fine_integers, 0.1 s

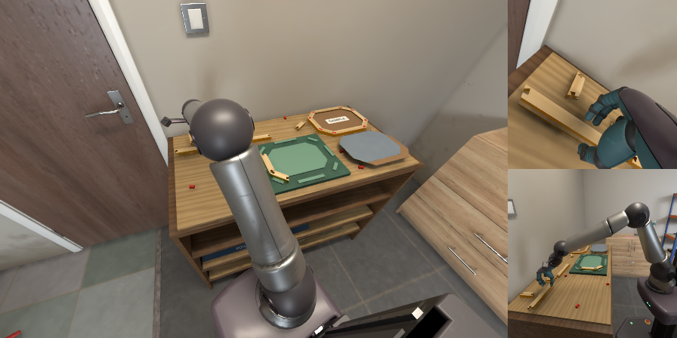R 692 -7 78, 0 0 -100, 96 -27 0, 34, tips 15 22 124, 24 71 125, 7 71 125, -10 40 66, -22 39 59. Base. Camera 12 115 603, 59 -34 -73, -49 -87 0
69243,-739,7840,24962,19025,-26,3357,1479,2235,12434,2381,7071,12502,666,7112,12546,-962,4009,6597,-2151,3936,5904,0,0,0

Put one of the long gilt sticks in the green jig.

69568,-466,7665,24963,19024,-27,3350,1492,2221,12433,2379,7078,12499,662,7072,12541,-967,4008,6585,-2135,3936,5907,-21,-1,0
